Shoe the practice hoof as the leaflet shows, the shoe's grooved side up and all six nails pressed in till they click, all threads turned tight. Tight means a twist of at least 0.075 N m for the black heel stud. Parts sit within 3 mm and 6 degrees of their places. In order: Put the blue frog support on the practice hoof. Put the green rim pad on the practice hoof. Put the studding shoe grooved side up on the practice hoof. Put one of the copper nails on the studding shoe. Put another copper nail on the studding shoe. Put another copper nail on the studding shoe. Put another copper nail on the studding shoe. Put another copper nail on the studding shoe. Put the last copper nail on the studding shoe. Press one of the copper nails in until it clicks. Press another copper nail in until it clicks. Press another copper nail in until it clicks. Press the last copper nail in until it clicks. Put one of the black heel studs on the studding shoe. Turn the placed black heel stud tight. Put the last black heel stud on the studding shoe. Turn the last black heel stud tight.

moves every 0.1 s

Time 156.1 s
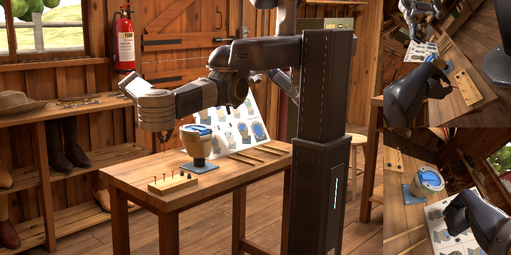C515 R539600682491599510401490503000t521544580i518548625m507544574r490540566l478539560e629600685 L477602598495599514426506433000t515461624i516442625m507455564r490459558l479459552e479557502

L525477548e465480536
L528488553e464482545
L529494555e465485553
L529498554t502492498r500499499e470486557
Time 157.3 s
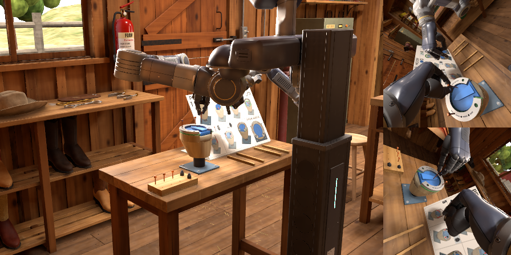C515 R539600683491599510401490503000t521544580i518548625m507544574r490540566l478539560e629600685 L509596663495599513426506433000t516460625i516442625m507455564r490458557l479459552e455539572

L501504503e500503504
Le500500501
L500500499501500500500
hold
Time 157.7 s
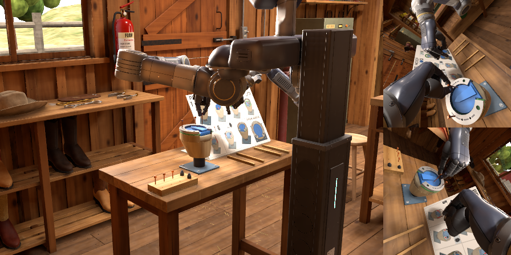C515 R539600682491599510401490503000t521544580i518548625m507544574r490540566l478539560e629600685 L510597664496599514426506433000t516460625i516442625m507455564r490458557l479459552e455539573

hold
hold
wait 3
L500499498
hold
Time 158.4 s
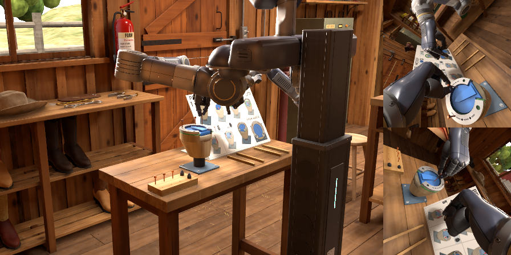C515 R539600683491599510401490503000t521544580i518548625m507544574r490540566l478539560e629600685 L509597664496599515426507433000t516460625i516442625m507455564r490458557l479459552e455539573

hold
hold
L505500505500500501500
L510500510500500502500
L511500511500500502500
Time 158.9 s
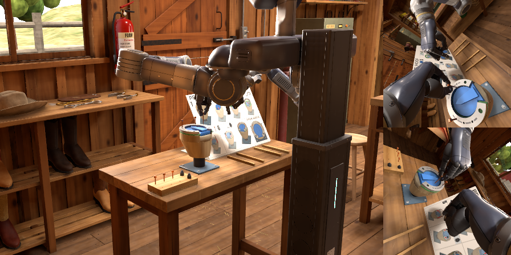C515 R539600682491599510401490503000t521544580i518548625m507544574r490540566l478539560e629600685 L511597667494599514426506433000t516460625i516442625m507455564r490458557l479459552e456538576

L510500510501500502500
L506501505
L501502500500500501500
L500504498
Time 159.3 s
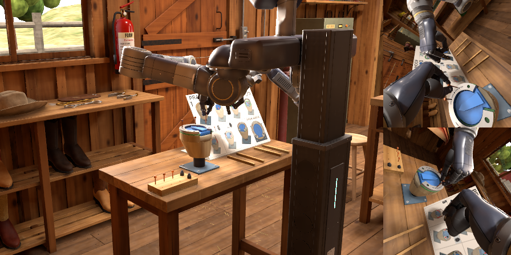C515 R539600683491599510401490503000t521544580i518548625m507544574r490540566l478539560e629600685 L514598670492599515426504433000t516460625i516442625m507455564r490458557l479459552e457538580

L500505498
L501506499
L501507499e500500501
L500507499
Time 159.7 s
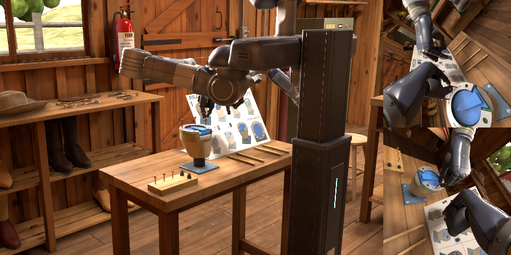C515 R539600683491599510401490503000t521544580i518548625m507544574r490540566l478539560e629600685 L514601670492599515426504433000t516460625i516442625m507455564r490458557l479459552e457538581

L500507499
L501506499
L501503499
L500501498
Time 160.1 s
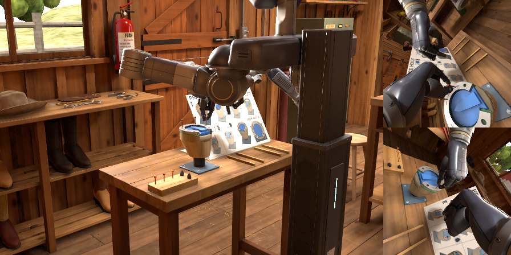C515 R539600683491599510401490503000t521544580i518548625m507544574r490540566l478539560e629600685 L514603670492599515426504433000t516460625i516442625m507455564r490458557l479459552e457539581

hold
hold
hold
hold
Lt500496499i500504499
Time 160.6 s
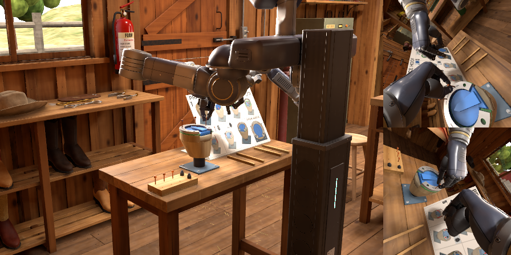C515 R539600683491599510401490503000t521544580i518548625m507544574r490540566l478539560e629600685 L514603670492599515426504433000t516460625i516442625m507455564r490458557l479459552e457539581

Lt499500500i500501500
Lt500501500i500498500
Lt500503500i500497500
Lt501504500i500496500
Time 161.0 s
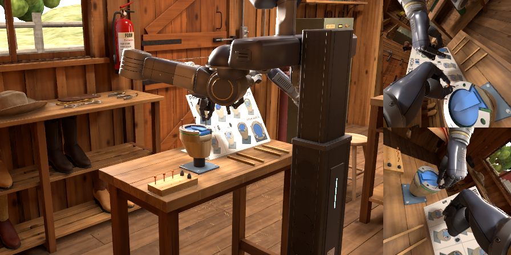C515 R539600683491599510401490503000t521544580i518548625m507544574r490540566l478539560e629600685 L514603670492599515426504433000t515463625i516440625m507455564r490458557l479459552e457539581

Lt500510500i499492500m500500502r500500502l500500502
Li499495500m500501505r500500503l500500503
Li499498500m500500504r500501504l500501503
Lm500501506r500500504l500500503
